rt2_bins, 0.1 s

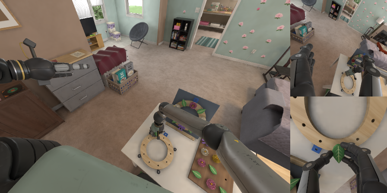R 481 58 62, 0 0 -100, -36 93 0, 27, tips 0 -23 144, 23 13 146, 0 22 146, -23 14 146. L 396 448 616, 88 -21 -43, -6 -94 34, 126, tips 0 76 145, 23 -74 147, 0 -74 147, -23 -74 147. Base. Camera 128 30 861, 64 23 -73, 34 -94 0

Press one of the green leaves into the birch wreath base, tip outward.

0 128 129 125 128 128 129 230 128 128 128 128 128 128 128 128 128 128 128 128 128 128 128 128 128 128 0 128 128 128 128 128 128 128 128 128 128 128 128 128 128 128
